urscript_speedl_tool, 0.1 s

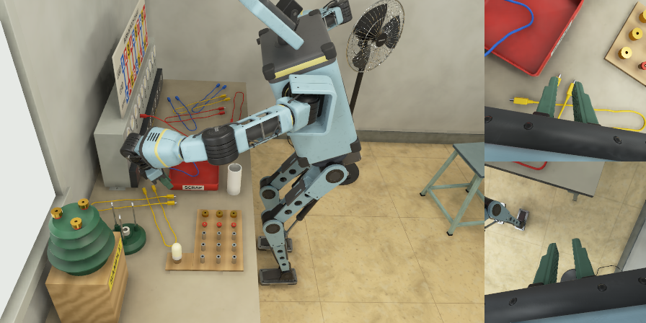R 182 1015 1984, -22 97 -12, -50 -1 86, 22. L -206 1029 1103, 45 88 17, 36 -1 -93, 22. Base. Camera 1117, 4 64 77, 100 -6 0

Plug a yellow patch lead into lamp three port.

speedl(in_tool([0.000, 0.000, 0.000, 0.00, 0.00, 0.00]), a=5) # right
rq_move(205) # right
speedl(in_tool([-0.053, -0.037, 0.068, -0.35, 0.07, 0.59]), a=5) # left
rq_move(203) # left
set_base([0.000, 0.000, 0.00])
